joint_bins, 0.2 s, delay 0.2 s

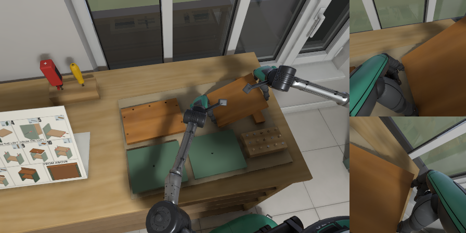R joints 77 36 -68 94 36 -95 54, 589 -179 135, -5 -24 -97, 98 -19 0, 56, tips 8 -1 124, 11 97 125, 6 44 73, -10 40 65, -21 40 58. L joints 64 27 -65 75 64 -44 43, 620 -1 37, -9 -54 -84, -99 15 1, 59, tips 7 3 124, 11 -98 125, 7 -44 72, -10 -41 65, -22 -39 58. Torso joints 276. Base. Camera 206 349 880, 46 -20 -87, -39 -92 1

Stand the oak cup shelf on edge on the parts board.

137 113 120 117 123 114 121 155 128 128 128 128 128 128 128 128 128 128 128 128 128 128 128 128 128 126 126 127 128 127 156 128 128 128 128 128 128 128 128 128 128 128 128 128 128 128 128 128 128 128
